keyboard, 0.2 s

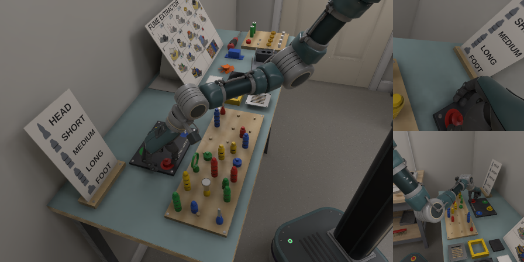R -140 641 533, 0 100 1, -97 0 -23, 40, tips 12 17 125, 24 72 126, 6 72 125, -10 40 66, -21 39 59. Base. Camera 1487, -5 69 72, 100 7 0

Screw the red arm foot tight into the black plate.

> d9 f2 w11 x6 thumb 2 1 0 B 0 0 0.1
